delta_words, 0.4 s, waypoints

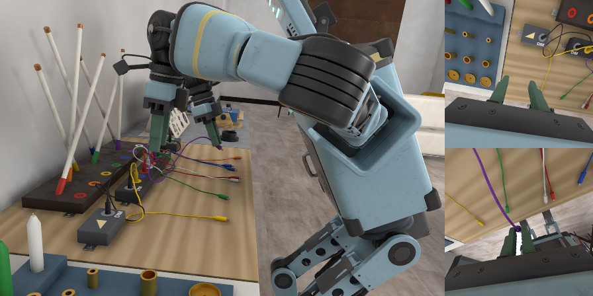R 4 258 976, 38 91 -14, 32 1 95, 12. L -113 177 630, -9 100 0, 7 0 100, 41. Base. Camera 421, 2 27 96, 100 -9 0

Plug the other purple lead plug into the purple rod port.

R left 88 up 13 away 129 tipaway 7 ccw 6 tipleft 23 close 12 L right 0 B500500500
